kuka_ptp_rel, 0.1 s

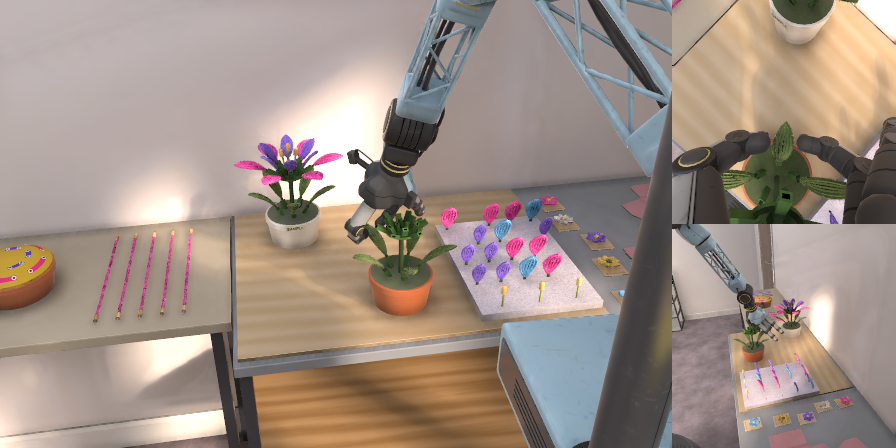R joints -25 45 -3 104 35 13 37, 742 316 142, 27 22 -94, 67 -74 2, 31, tips 0 -29 158, 30 124 157, 0 26 161, -30 124 157. Torso joints 597. Camera -433 467 864, 86 -6 -51, -9 -100 -3

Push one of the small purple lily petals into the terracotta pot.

PTP_REL {A1 -0.36, A2 -0.21, A3 -0.37, A4 -0.14, A5 -0.09, A6 0.40, A7 0.31}
GRIP(31.4)
